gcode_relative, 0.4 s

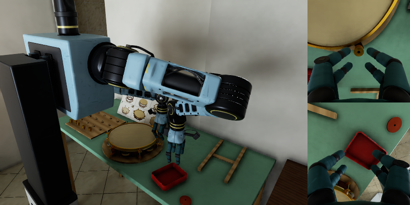R 323 -243 112, 0 0 -100, -92 -39 0, 56, tips 19 -36 131, 19 36 131, -19 35 131, -19 -36 131. L 446 -65 84, 0 0 -100, 100 7 0, 32, tips 19 24 131, 19 -24 131, -19 -22 130, -19 22 131. Base. Camera -268 -658 651, 68 62 -38, 67 -74 0

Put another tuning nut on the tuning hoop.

T1 G91 G1 X0.0 Y0.0 Z0.0 A0.0 B0.0 C0.0 S55.5
T2 G91 G1 X-29.9 Y73.1 Z15.4 A-0.1 B-0.3 C-2.1 S31.1
T2 M100 (middle) 0.0 -1.1 1.1
